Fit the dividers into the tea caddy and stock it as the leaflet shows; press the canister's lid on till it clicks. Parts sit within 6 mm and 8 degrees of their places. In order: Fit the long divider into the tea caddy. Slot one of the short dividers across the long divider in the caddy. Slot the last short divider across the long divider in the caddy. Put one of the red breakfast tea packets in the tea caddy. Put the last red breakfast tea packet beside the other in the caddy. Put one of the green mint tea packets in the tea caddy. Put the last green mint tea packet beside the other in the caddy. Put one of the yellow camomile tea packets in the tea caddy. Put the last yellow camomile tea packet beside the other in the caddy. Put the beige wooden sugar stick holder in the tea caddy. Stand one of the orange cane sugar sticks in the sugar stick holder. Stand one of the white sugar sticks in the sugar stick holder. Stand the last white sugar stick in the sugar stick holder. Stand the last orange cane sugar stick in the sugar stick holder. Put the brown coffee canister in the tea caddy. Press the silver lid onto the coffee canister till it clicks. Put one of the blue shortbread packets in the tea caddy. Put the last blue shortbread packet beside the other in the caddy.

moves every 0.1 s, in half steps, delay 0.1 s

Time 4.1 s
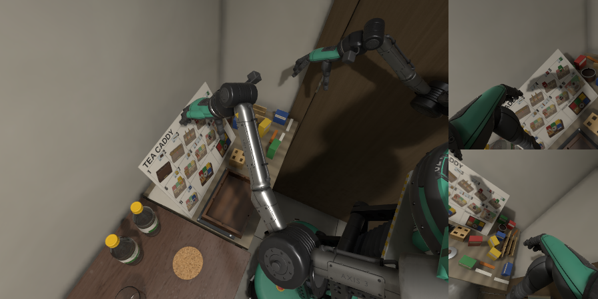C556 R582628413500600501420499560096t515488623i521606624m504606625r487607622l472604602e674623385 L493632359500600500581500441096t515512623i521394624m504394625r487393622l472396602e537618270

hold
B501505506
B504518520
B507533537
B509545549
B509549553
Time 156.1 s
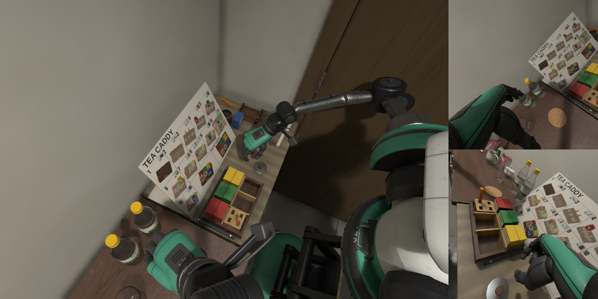C556 R537688370501600497404500473013t515528624i515567625m507543574r491540566l478539559e639626393 L487623268500600500576501435096t515512623i521394624m504394625r487393622l472396602e513631189

R545522577531524507500
R547522576532524505500
R548522572530524504500
R549524566530524502500
R548524560531524500500
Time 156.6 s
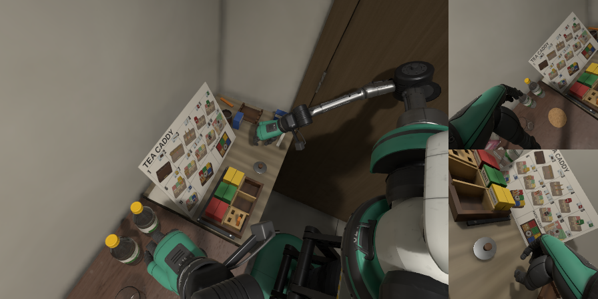C556 R549694391498597525400500495013t515528624i515567625m507543574r491540566l478539559e649611391 L487623268500600500576501435096t515512623i521394624m504394625r487393622l472396602e513631189

R543520554533524501500
R539518545533524499500
R536516534531524497500
R534516522531524497500
R529514508532524495500
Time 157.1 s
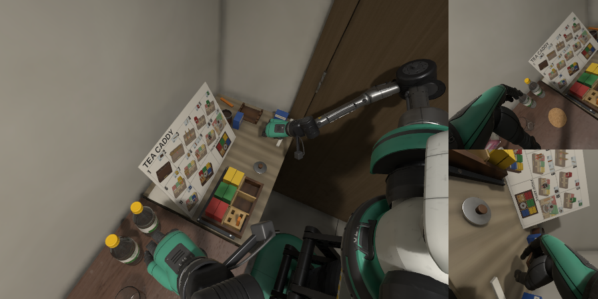C556 R561699405508586550401499517013t515528624i515567625m507543574r491540566l478539559e651609390 L487623268500600500576501435096t515512623i521394624m504394625r487393622l472396602e513631189

R525512497530524492500
R523510487531524490500
R519508480529524490500
R517506477526522491500
R514508481521518490500
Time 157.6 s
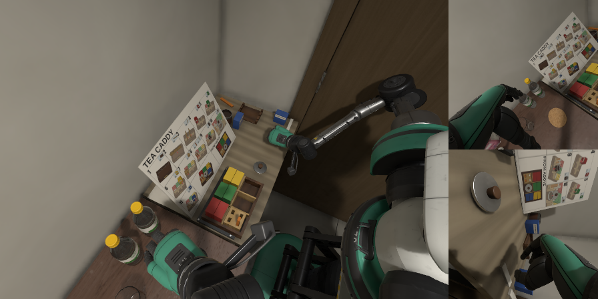C556 R568701403526569568408497538013t515528624i515567625m507543574r491540566l478539559e647623391 L487623268499600500576501435096t515512623i521394624m504394625r487393622l472396602e513631189

R509514488514512493500
R506516493507506495500
hold
hold
hold
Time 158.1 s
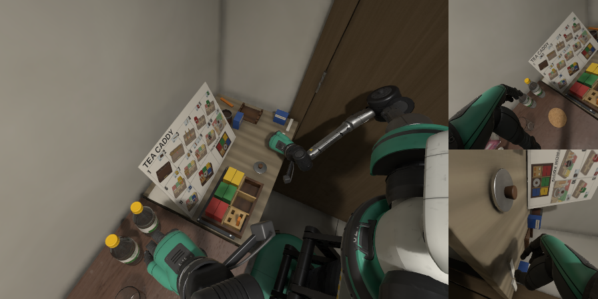C556 R570703401534561571411498545013t515528624i515567625m507543574r491540566l478539559e643633390 L487623268499600500576501435096t515512623i521394624m504394625r487393622l472396602e513631189

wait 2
R500514500
R500526498
R500530498
R500524498e492510498
R502514500
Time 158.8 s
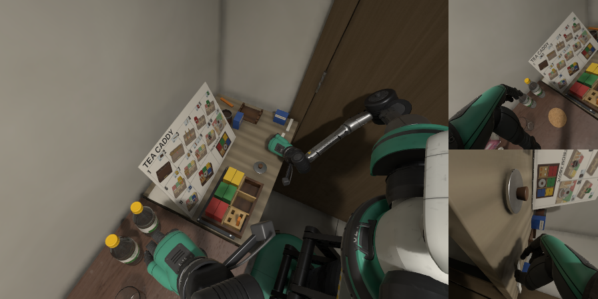C556 R570708400534561571411498545013t515528624i515567625m507543574r491540566l478539559e642636389 L487623268500600500576501435096t515512623i521394624m504394625r487393622l472396602e513631189

hold
hold
R500500500t501502500i500497500
Rt501504500i500495500
hold
Rt501504500i501494500
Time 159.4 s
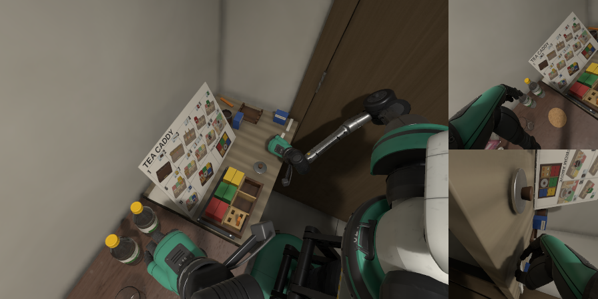C556 R570709401534561571411498545009t514529624i515564626m507543574r491540566l478539559e641636389 L487623268500600500576501435096t515512623i521394624m504394625r487393622l472396602e514631189

Rt501504500i501494500
Ri501494500
Rt501503500i501493499
Rt501500500i500496499
Rt501504499i501493498m500500499r500501499l501500499
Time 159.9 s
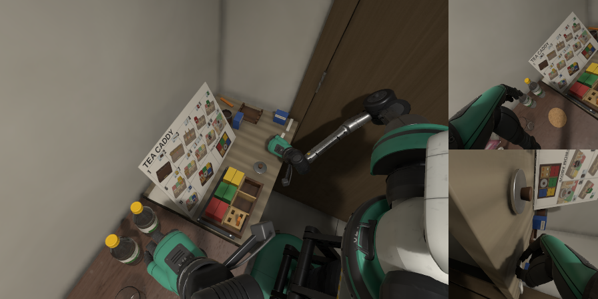C556 R570709401534561571410497545004t515533624i516559626m507543574r491540566l478539559e641636389 L487623268500600500576501435096t515512623i521394624m504394625r487393622l472396602e514631189

Rt501508497i502490496m500500497r500500497l501500497
hold
Rt501509498m500500497r500500497
Ri501491498m500500497r500500497l500500498e493494505
Rm500500497l500500498
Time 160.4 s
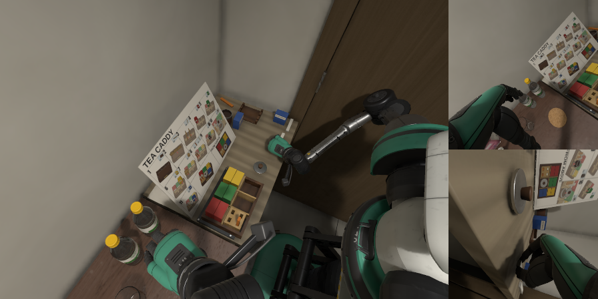C556 R570709401534561571410497545002t515534624i516558625m507543571r491540563l479539557e641636389 L487623268499600500576501435096t515512623i521394624m504394625r487393622l472396602e514631189

Rm500500497r499500497l500501498e492490507
Rm500500497r499500497l501501498
R500498502
R502498500500500500500m500500497r500501497l500501498
Rt501508498i501492498m500500497l500500498
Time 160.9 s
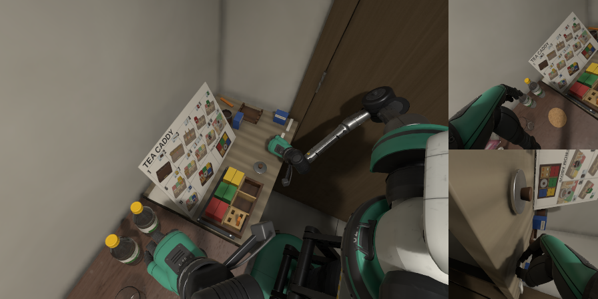C556 R570709400534561571410498544002t515533624i516558626m507544567r490540559l479540554e640635390 L487623268500600500576501435096t515512623i521394624m504394625r487393622l472396602e513631189

R500496500t501505498i501495498m500501498r500501499l500501499
R492488507498496502500m500501501r500502501l500500501
R483478513495492503500m500500502r500501502
R477470513489488506500t501505499m500500503l500499502
R476466507482480508500
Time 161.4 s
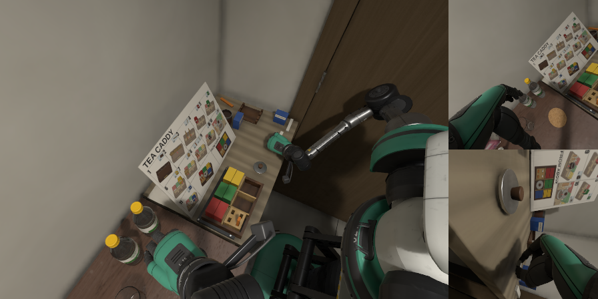C556 R568706402530564571409497541003t515533624i516558626m507544566r490542559l478541553e641632391 L487623268500600500576501435096t515512623i521394624m504394625r487393622l472396602e513631189

R480464500476474509500
R485466493474472509500
R488464489474472507500
R490464488474472507500
R491466486472472504500t501507498i501494498
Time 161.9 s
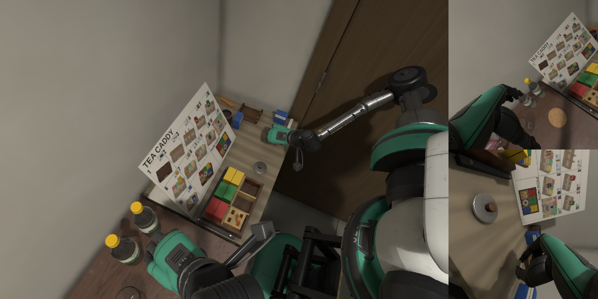C556 R562697400509580560402498518004t515533624i516558626m507544567r490542559l478540554e649615391 L487623268500600500576501435096t515512623i521394624m504394625r487393622l472396602e513631189

R489468485471472502500t501508498i501493498m500500499r500500499l501500499
R489468483471472502500t501509498i501492498m500500498l500501498
R488466479471474500500t501510497i501491497m500500497r500501498
R484468472472474498500m500500497r500501498l500501498
R479468467472472498500t501507498i501492498
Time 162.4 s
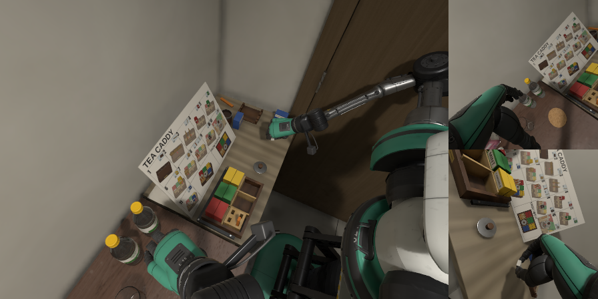C556 R559689394496592538400499493003t515534624i516558626m507545565r490542558l478541552e656600387 L487623268499600500576501435096t515512623i521394624m504394625r487393622l472396602e513631189

R476468460472472498500t501506498i501493498e490474500
R475468456472474496500t501507498i501492498e483488504
R473470447473474494500
R468470438473472492500t501508498
R464470429473470490500t501506499i501495498m500500501l500500501
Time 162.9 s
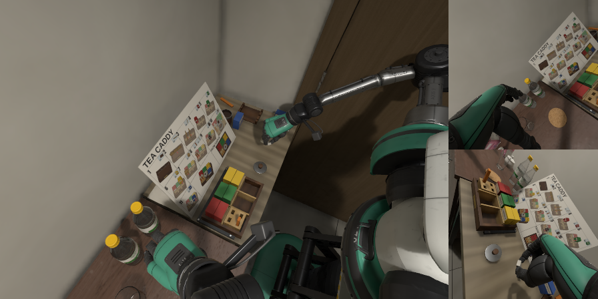C556 R553682383493599515404498471003t515533624i516558626m507544564r490542557l478541551e653596388 L487623268499600500576501435096t515512623i521394624m504394625r487393622l472396602e513631189

R461468424473470490500t501505499m500500502r500500501
R459470417474472488500m500500503r500499502l501499502
R456470413474472486500r500499502l501499502
R452470410477472485500m499500502r500499502
R451472405479472485500
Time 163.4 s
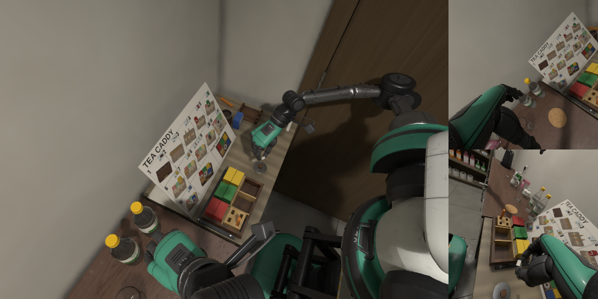C556 R541673359504599489416497445003t515533624i516558626m507544566r490541559l479540554e643622393 L487623268499600500576501435096t515512623i521394624m504394625r487393622l472396602e513631189

R450476401479472483500
R448478401480472481500
R447480403480472481500
R447484405481472482500
R446492410482472480500
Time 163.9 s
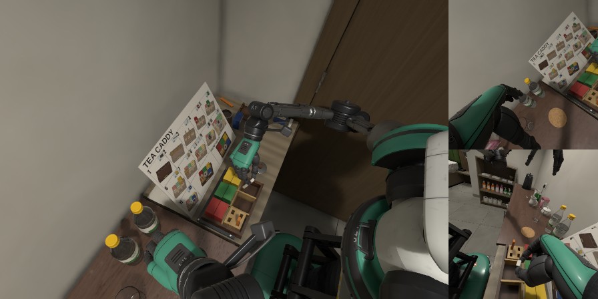C556 R528666332526593474433498426003t515533624i516558626m506544567r490541560l479540554e610646387 L487623268499600500576501435096t515512623i521394624m504394625r487393622l472396602e513631189

R444504416484474478500
R446520429486474479500t501506498e399502439
R448536448488476481500t501507498i501493498m500500499r499501499
R458542466491482486500t500508498i501492498l500500499
R474538480493490492500t500509498i501491498m500500498r500501498l500501498
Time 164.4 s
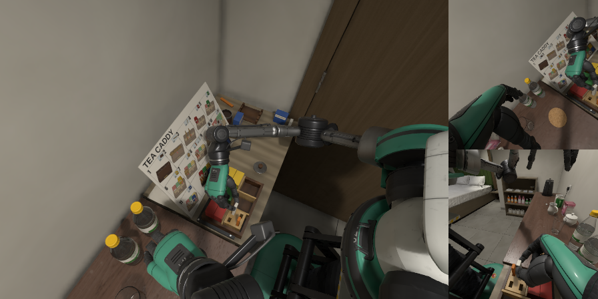C556 R514671314550582472453499412003t515534624i516558626m506544567r490542559l479540554e581648370 L487623268499600500576501435096t515512623i521394624m504394625r487393622l472396602e513631189

R488524491497496497500i501491497m500500497r500501498
R498510500t501509497r500501498l500501498
Rt501508497i501492497
Rt501505499i501495499l501500500
R500500500t501504499m500500502r500499501l501499502
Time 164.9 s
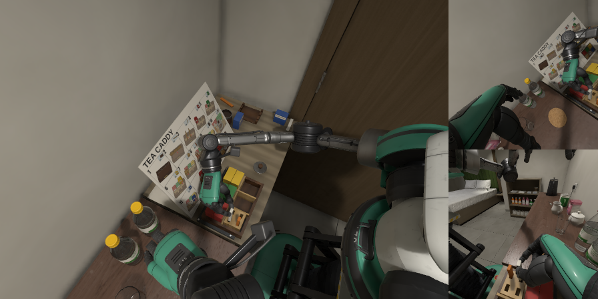C556 R512675312554580472456498410003t515534624i516558626m506544564r490543557l478542551e575649365 L487623268499600500576501435096t515512623i521394624m504394625r487393622l472396602e513631189

Ri501495499m500500503r500499502
Rr500499503l500499502
hold
hold
R498502500
R496506501
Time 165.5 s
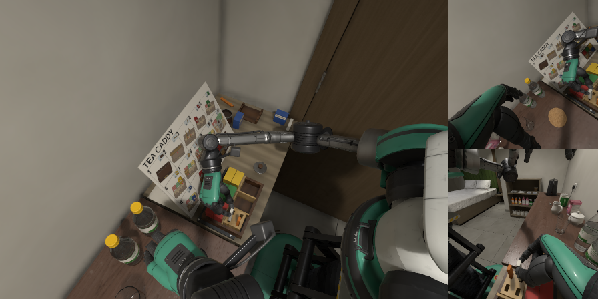C556 R512675312553580472456498410003t515533624i516558626m506544567r490542560l478540554e575649365 L487623268500600500576501435096t515512623i521394624m504394625r487393622l472396602e513631189

R498508502
R500508500m500499501l500500501
R500506500
R500506500
R500508500
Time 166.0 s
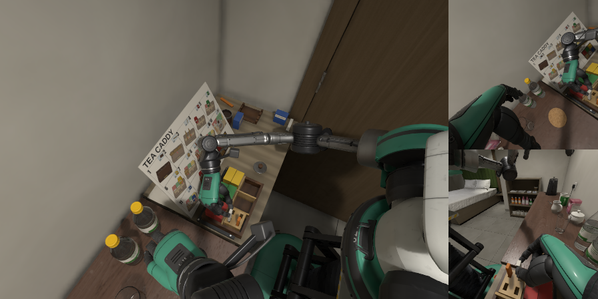C556 R511677312553580472456498410003t515533624i516558626m506544568r490542560l478540555e575649364 L487623268500600500576501435096t515512623i521394624m504394625r487393622l472396602e513631189

R500510498
R500510498
R500510500
R500510500
R500512500
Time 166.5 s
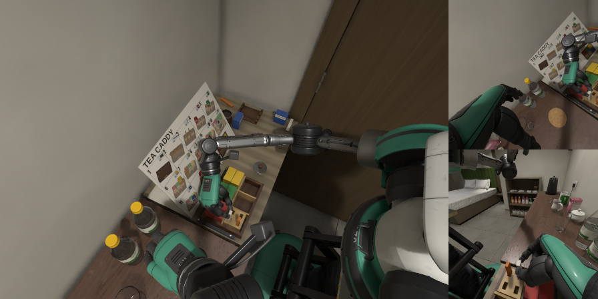C556 R511680312553580472456498410003t515533624i516558626m506543568r490542560l478540555e575650364 L487623268500600500576501435096t515512623i521394624m504394625r487393622l472396602e513631189

R502512500
R502510500
R500510500
R500512500
R500510500
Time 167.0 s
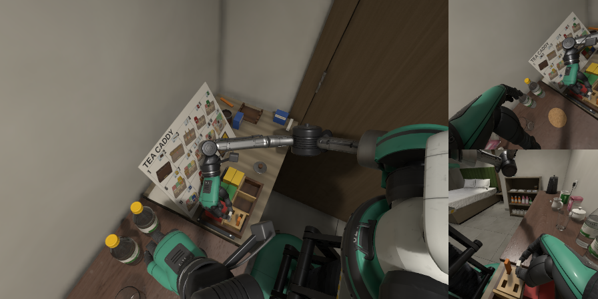C556 R512683312553580472456498410003t515533624i516558626m506543568r490542560l478540555e576651363 L487623268500600500576501435096t515512623i521394624m504394625r487393622l472396602e513631189

R500506500
hold
hold
hold
Rt501503499i500498499
Rt501500500i500499500
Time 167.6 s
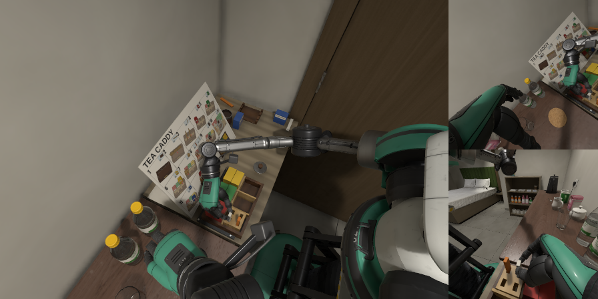C556 R511685312553580472456498410003t515533624i516558626m506543568r490542560l478540555e576651363 L487623268500600500576501435096t515512623i521394624m504394625r487393622l472396602e513631189

Rt500499500i500501500
Rt500498500i500502500
Rt500498500i500502500
Rt500497500i500503500
Rt500497500i499505500m500500502r500500501l500500501
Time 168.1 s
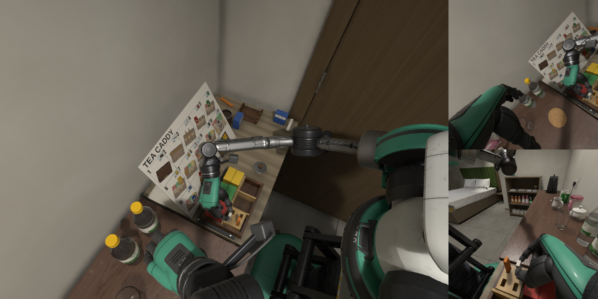C556 R511685312553580472456498410006t515531624i516561626m506544568r490542560l478540555e576651363 L487623268500600500576501435096t515512623i521394624m504394625r487393622l472396602e513631189

Rt500499500i499504499m500499503r500499503l501499502
Ri499502499m500499503r500498503l501499503
Rt500501500m500499503r500498503l501499503
R500488500t500498500i500502500m500500502r500500502
R498468500502502500500m500500502r500500502l500500502
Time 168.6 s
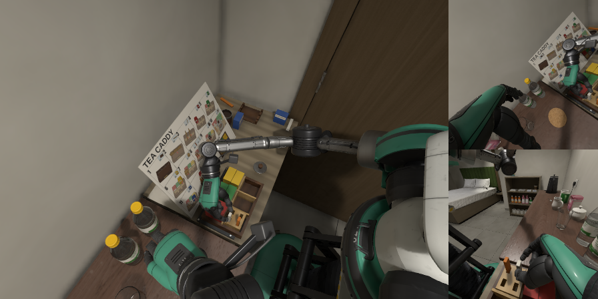C556 R511685312553580472456498410009t515529624i515564625m506542572r490540564l479539558e576651363 L487623268500600500576501435096t515512623i521394624m504394625r487393622l472396602e513631189

R505462513503508505500m500501502
R523476538507518514500r500500501
R540492562510526519500
R552502579512528519500e607500574
R559508585514528519500
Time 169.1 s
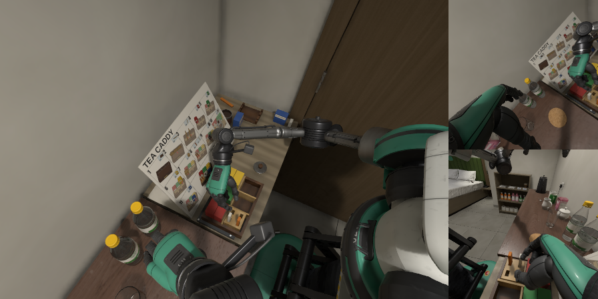C556 R516679321540587470443498418013t515527624i515566626m506543574r490540566l479539560e586652372 L487623268500600501576501435096t515512623i521394624m504394625r487393622l472396602e513631189

R561512585517528518500
R561514585517530518500
R561514585517530516500
R563516585519528514500
R563516587519528514500
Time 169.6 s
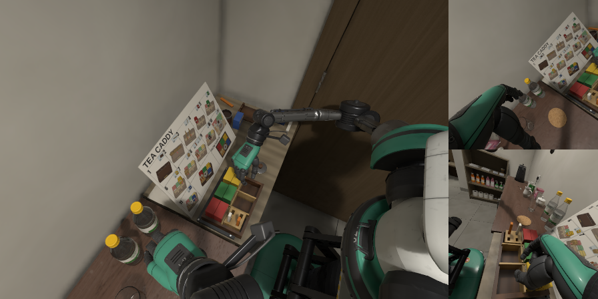C556 R530682343519595475425498434013t515527624i515566626m506543574r490540566l479539560e620646388 L487623268500600501576501435096t515512623i521394624m504394625r487393622l472396602e513631189

R561516587519530514500
R561516585522530513500
R562516583522530511500
R559516585523530509500
R557516586525530509500e532370482
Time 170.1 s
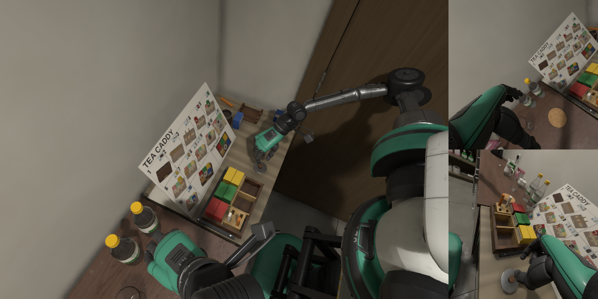C556 R547687366501600492410498457013t515527624i515566626m506543574r490540566l479539560e647617392 L488623268500600500576501435096t515512623i521394624m504394625r487393622l472396602e513631189

R557516586525530507500e519396478
R557516586525530506500e513420476
R558516580523528505500e525458477
R554516579523528505500
R554516581524528503500
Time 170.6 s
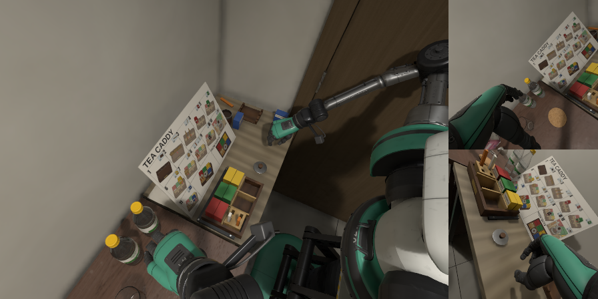C556 R563692392495599516401497485013t515527624i515566626m506543574r490540566l479539560e653592386 L487623268500600500576501435096t515512623i521394624m504394625r487393622l472396602e513631189

R554518581527530500500
R551518578527530500500
R547518574527530498500
R546518569525530497500
R540516562526530495500
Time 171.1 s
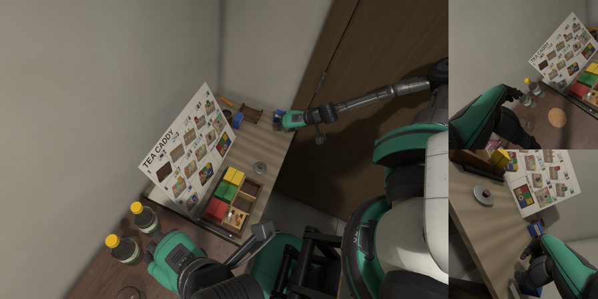C556 R578697413502592539401498512013t515527624i515566626m506543574r490540566l479539560e665599381 L487623268500600500576501435096t515512623i521394624m504394625r487393622l472396602e513631189

R532516552526530493500
R521514535524530493500
R509512516522526493500
R499512504518520494500
R498514498511514496500
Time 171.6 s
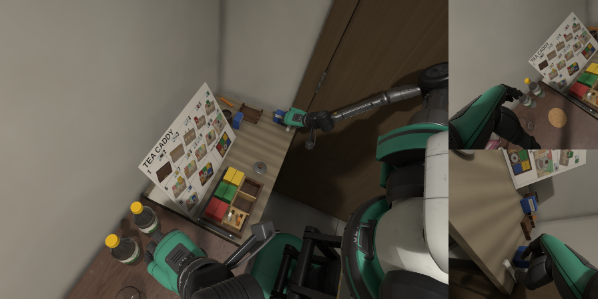C556 R584700424519582554407497537013t515527624i515566626m506543574r490540566l479539560e664605383 L487623268499600500576501435096t515512623i521394624m504394625r487393622l472396602e513631189

R500514498507506497500
R500508500502502498500
hold
hold
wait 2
R503514495
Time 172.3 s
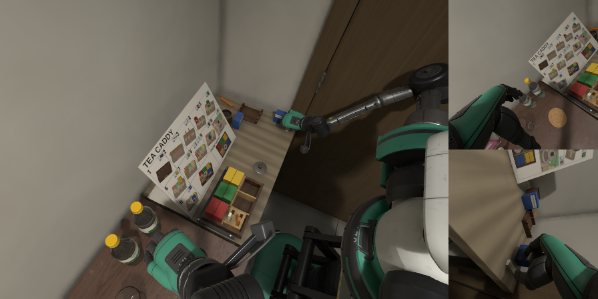C556 R584703424523579556409497541013t515527624i515566626m506543574r490540566l479539560e660608386 L487623268499600500576501435096t515512623i521394624m504394625r487393622l472396602e513631189

R504528493498500500500
R503532495
R501526496
R500514498
hold
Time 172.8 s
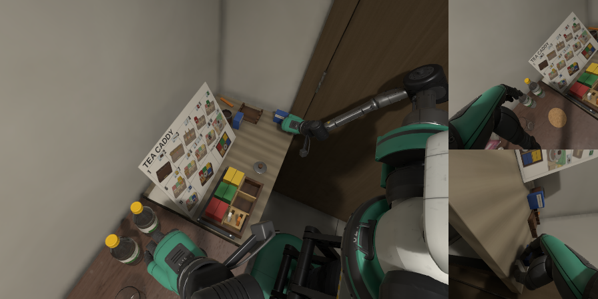C556 R585709423523580556409497541013t515527624i515566626m506543574r490540566l479539560e658611387 L487623268500600500576501435096t515512623i521394624m504394625r487393622l472396602e513631189

hold
R500502500t502503500i500497500
Rt501505500i500495500
Ri500494500
Rt501505500i500493500
Rt501505500i501493500
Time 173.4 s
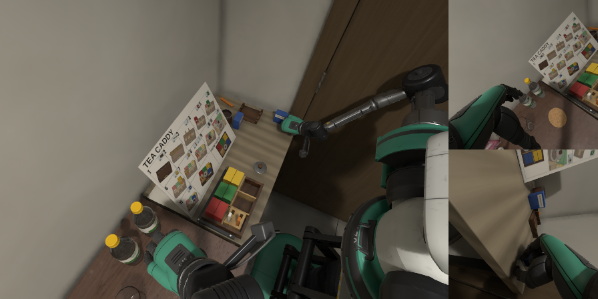C556 R585709423523580556409497541008t514531624i515563626m506543574r490540566l479539560e657611387 L487623268500600500576501435096t515512623i521394624m504394625r487393622l472396602e513631189

Ri501492499
Rt501504500i501491499
Rt501501499i501494498
Rt501506498i501490497m500500499r500500499l500500499
Rt501509497i502488496m500500497r500500497l501500497
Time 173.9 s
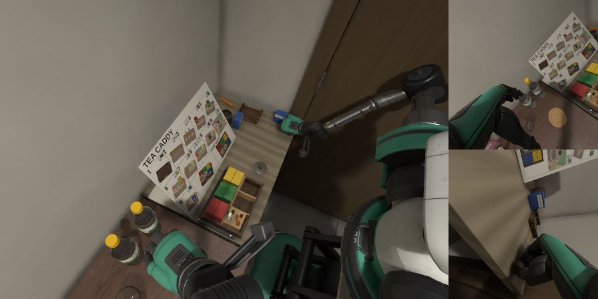C556 R584709423523580556409497541003t514533625i515559627m506543574r490540566l479539560e657611387 L487623268500600500576501435096t515512623i521394624m504394625r487393622l472396602e513631189

hold
Rm500500497r500500497
Rm500500497r500500497l501500497e509510498
Rm500500497
Rm500500497r500500497e510512494 Le500502502
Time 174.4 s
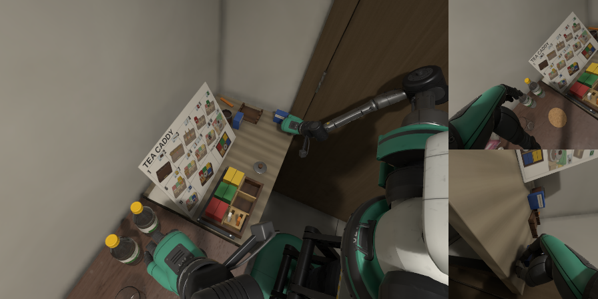C556 R584709423523580556409497541002t514534624i516558626m506544570r490540561l479539556e658611387 L487623268500600500576501435096t515512623i521394624m504394625r487393622l472396602e513631189

Rm500500497r500500497l500500498
Re510512494 Le502500500
Rm500500497r500501498l500501498
R502502500
Rt501508498i501491497m500500497l500501499
